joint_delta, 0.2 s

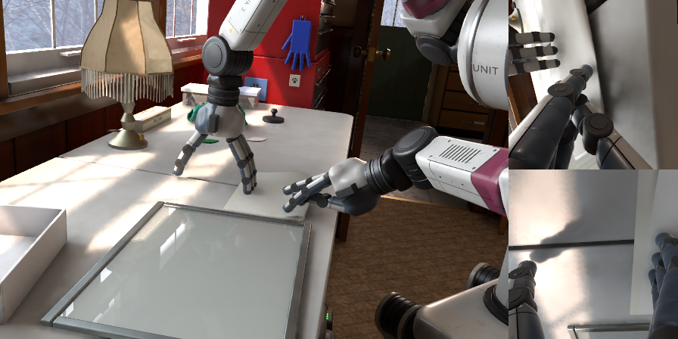R joints 148 -2 -33 111 -121 31 -28, 536 -425 760, 3 -3 -100, -71 71 -4, 126, tips 0 -75 145, 23 74 147, 0 74 147, -23 74 147. L joints 94 3 74 111 18 48 -113, 453 -241 753, 30 -75 -59, -22 55 -81, 0, tips 0 -26 140, 23 -10 156, 0 -38 158, -23 -10 156. Torso joints 92. Camera 987 383 1080, -53 -79 -31, -84 53 9

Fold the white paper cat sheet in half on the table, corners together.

R501502505504507487493500t500500500i500498500m500499500r500499500 L523491519512546514480500t500489492i500502499m500528498r500500500
